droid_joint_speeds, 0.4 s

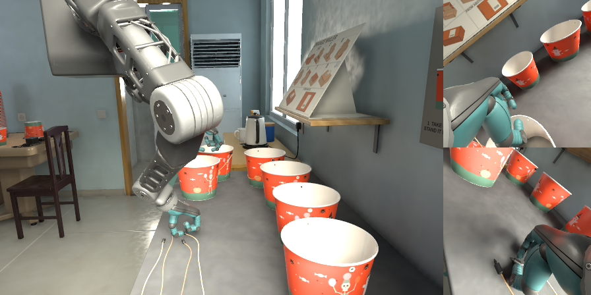R joints 37 41 -122 107 -28 -62 110, 214 -124 -5, 1 0 -100, 95 33 1, 4, tips 17 33 106, 18 60 107, 7 43 74, -10 40 66. L joints 19 54 -67 132 4 -67 62, 349 124 191, 1 0 -100, -96 29 -1, 12, tips 17 -28 106, 17 -66 108, 7 -44 74, -10 -40 66. Torso joints 556. Base. Camera 101 -957 453, 26 94 -21, 96 -27 -2

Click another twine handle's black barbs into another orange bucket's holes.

[0.00, 0.00, 0.00, 0.00, 0.00, 0.00, 0.00, 1.00, 0.000, 0.011, 0.001, 0.001, -0.020, -0.001, 0.000, 0.000, 0.000, 0.000, 0.000, 0.000, 0.00, 0.00, 0.00, 0.00, 0.00, 0.00, 0.00, 0.87, 0.000, 0.000, 0.000, 0.000, 0.000, 0.000, 0.000, 0.000, 0.000, 0.000, 0.000, 0.000, 0.000, 0.000, 0.000, 0.000]
